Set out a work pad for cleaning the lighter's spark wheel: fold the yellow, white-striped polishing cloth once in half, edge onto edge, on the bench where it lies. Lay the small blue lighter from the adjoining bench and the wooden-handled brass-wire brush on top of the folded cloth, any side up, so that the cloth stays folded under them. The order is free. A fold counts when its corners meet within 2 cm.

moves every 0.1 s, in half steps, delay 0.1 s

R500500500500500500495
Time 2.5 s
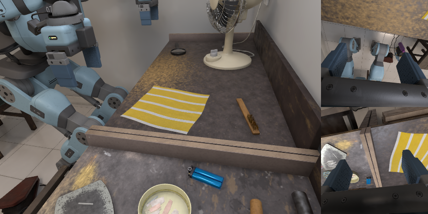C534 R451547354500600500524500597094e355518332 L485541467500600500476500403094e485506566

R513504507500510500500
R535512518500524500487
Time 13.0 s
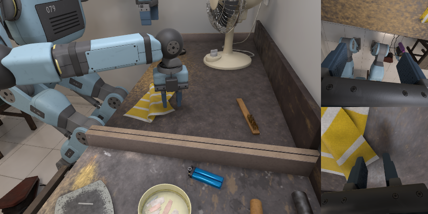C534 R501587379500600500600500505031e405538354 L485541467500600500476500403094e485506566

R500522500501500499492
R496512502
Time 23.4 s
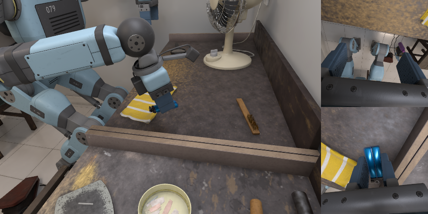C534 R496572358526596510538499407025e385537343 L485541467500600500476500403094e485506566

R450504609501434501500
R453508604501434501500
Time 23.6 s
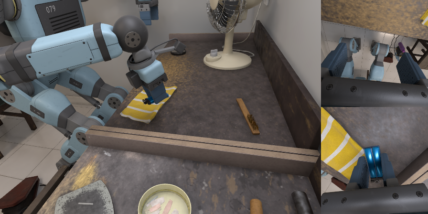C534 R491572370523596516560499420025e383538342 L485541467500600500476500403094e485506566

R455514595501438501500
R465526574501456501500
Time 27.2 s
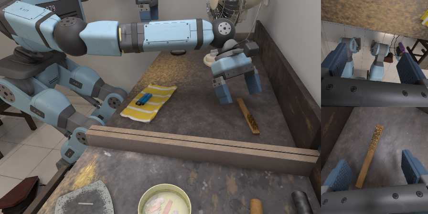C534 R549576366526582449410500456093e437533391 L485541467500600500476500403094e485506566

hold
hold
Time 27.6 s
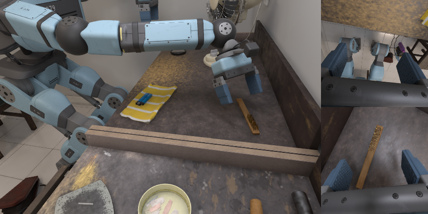C534 R549576366525582448410500457093e438533392 L485541467500600500476500403094e485506566

R502544515
R502540510
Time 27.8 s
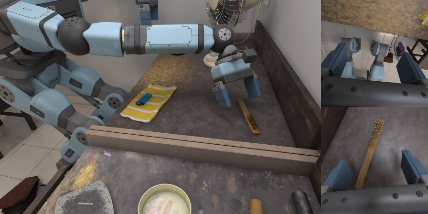C534 R550581368525582448409500458093e438534393 L485541467500600500476500403094e485506566

R500534506
R500526503500500500491
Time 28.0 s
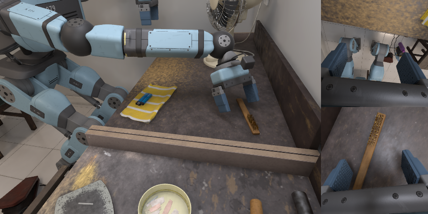C534 R550585369525582448409500458093e439535395 L485541467500600500476500403094e485506566

R499514499
R497504500500502500471
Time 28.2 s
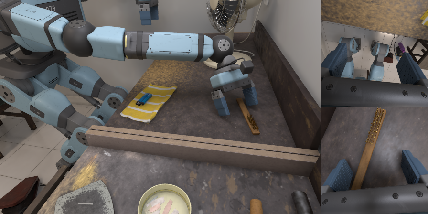C534 R550588369524582448409500458086e439536397 L485541467500600500476500403094e485506566

R496500502500504500500
R493500505500506500480
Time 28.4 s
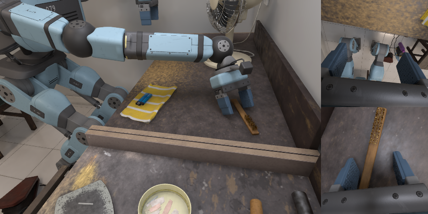C534 R549588369524582447409500459064e439536396 L485541467500600500476500403094e485506566

R492500503500506500500
R490500502500508500482
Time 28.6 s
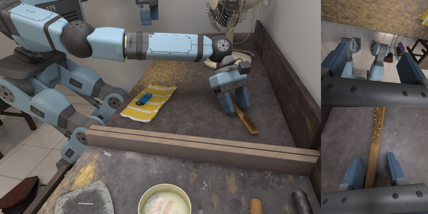C534 R548588369523582447408500461044e439537396 L485541467500600500476500403094e485506566

R492500503500508500500
R493500505500506500484
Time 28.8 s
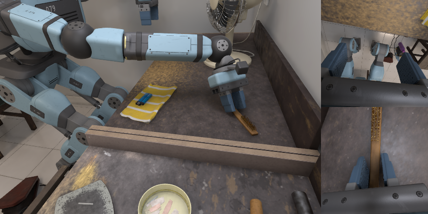C534 R548588369522582446407501463026e438537395 L485541467500600500476500403094e485506566

R493500505500506500500
R494500503
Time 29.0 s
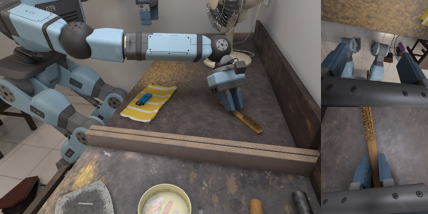C534 R547588370520582446406501466017e438537395 L485541467500600500476500403094e485506566

R499500501501502501500
R500500500501502501493
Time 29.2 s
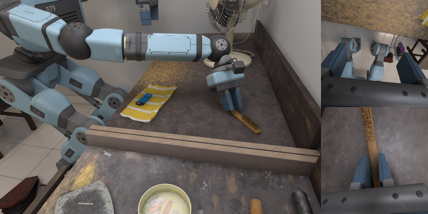C534 R546588370519582446406501467017e438537394 L485541467500600500476500403094e485506566

hold
hold
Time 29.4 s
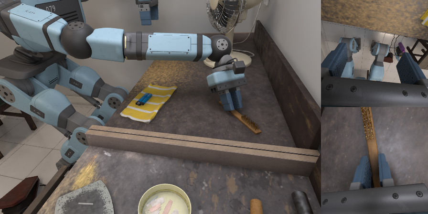C534 R546588370519582446405500468017e438537395 L485541467500600500476500403094e485506566

R496474507
R489450517500502500500
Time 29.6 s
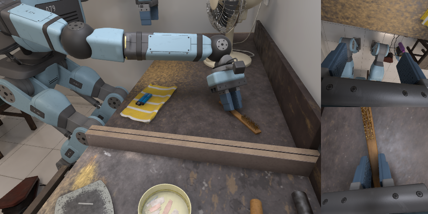C534 R546588371518582446405500468017e438537395 L485541467500600500476500403094e485506566

R464442527500512500500
R435450535500524500500
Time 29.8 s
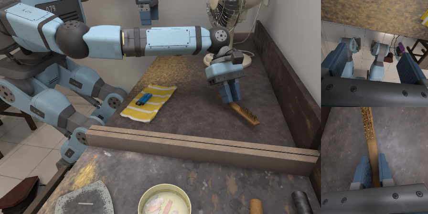C534 R544581373518582445405500470017e437536392 L485541467500600500476500403094e485506566

R411472535500536500500e465502438
R397492535499546501500e468488443
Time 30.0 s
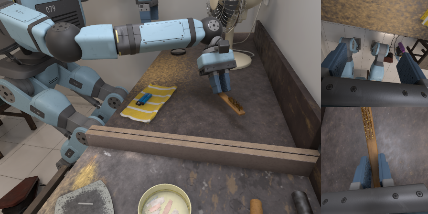C534 R536576378513582444402501480017e433535385 L485541467500600500476500403094e485506566

R391500535500548503500e473476447
R388500535501548501500e471470449
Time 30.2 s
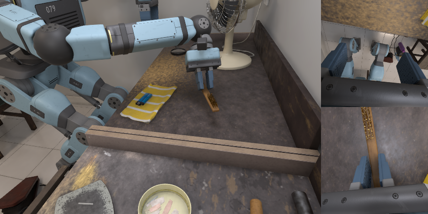C534 R524575382502581442400501498017e429534378 L485541467500600500476500403094e485506566

R388500535501550501500e476464456
R392502534500548503500e476466461
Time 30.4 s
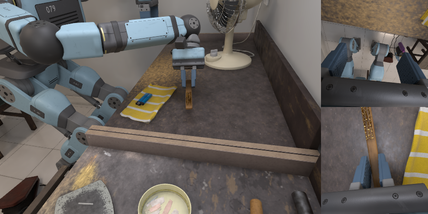C534 R512575386492582443401502516017e426531372 L485541467500600500476500403094e485506566

R409510530500542503500e481472471
R429520524501534501500e486476479
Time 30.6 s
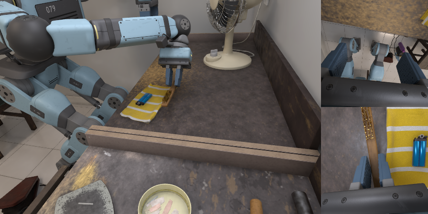C534 R501576390482581445405501532017e423527367 L485541467500600500476500403094e485506566

R451532517501520501500e494482489
R471544511501508501500e500490497
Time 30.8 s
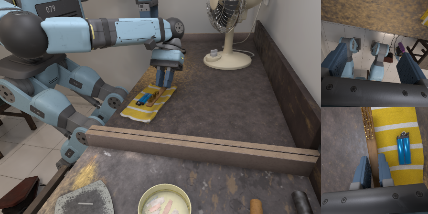C534 R494578392476582447409501542017e421525365 L485541467500600500476500403094e485506566

R486544506e501500501
R492536503e497514500
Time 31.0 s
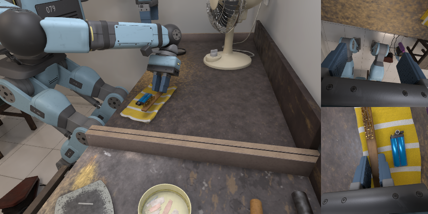C534 R492582393475582448410501544017e421523365 L485541467500600500476500403094e485506566

R496520502e497514500
R499506501500500500517e501500501
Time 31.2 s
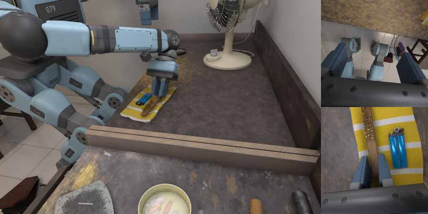C534 R490587394475582448410500544017e421525365 L485541467500600500476500403094e485506566

Re501498501
R500500500
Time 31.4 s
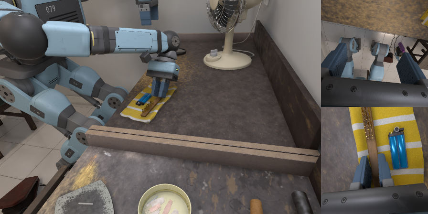C534 R490587394475582448410500544017e421525365 L485541467500600500476500403094e485506566

hold
hold
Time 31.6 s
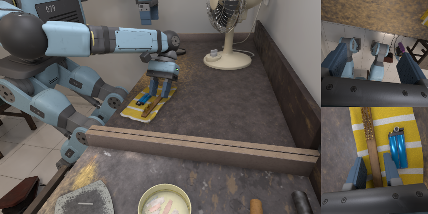C534 R490587394475582448410500544034e421525365 L485541467500600500476500403094e485506566

hold
R500472500e503466497
R497446497501500501503e500438492
